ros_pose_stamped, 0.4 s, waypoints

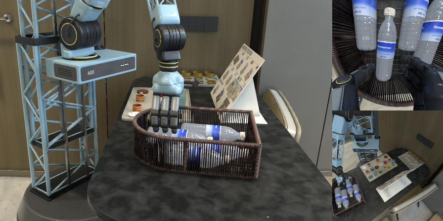R 607 -121 96, 1 0 -100, 44 -90 1, 66, tips 0 -46 176, 30 44 178, 0 44 178, -30 44 178. Base. Camera 1243 -1037 523, -54 77 -33, 81 58 2
pose: {position: {x: 0.6065, y: -0.1214, z: 0.0956}, orientation: {x: 0.974, y: 0.228, z: 0.003, w: 0.003}}
gripper: {position: 0.0664}
thumb: {thumb_x: 0.0000, thumb_y: -0.0461, thumb_z: 0.1759}
index: {index_x: 0.0303, index_y: 0.0435, index_z: 0.1785}
middle: {middle_x: 0.0000, middle_y: 0.0436, middle_z: 0.1785}
ring: {ring_x: -0.0303, ring_y: 0.0436, ring_z: 0.1784}
base: {forward: 0.0000, left: 0.0000, turn_left: 0.000}

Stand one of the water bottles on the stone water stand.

pose: {position: {x: 0.6065, y: -0.1163, z: 0.0905}, orientation: {x: 0.978, y: 0.208, z: 0.001, w: 0.000}}
thumb: {thumb_x: 0.0000, thumb_y: -0.0457, thumb_z: 0.1759}
index: {index_x: 0.0303, index_y: 0.0442, index_z: 0.1778}
middle: {middle_x: 0.0000, middle_y: 0.0442, middle_z: 0.1778}
ring: {ring_x: -0.0303, ring_y: 0.0442, ring_z: 0.1778}
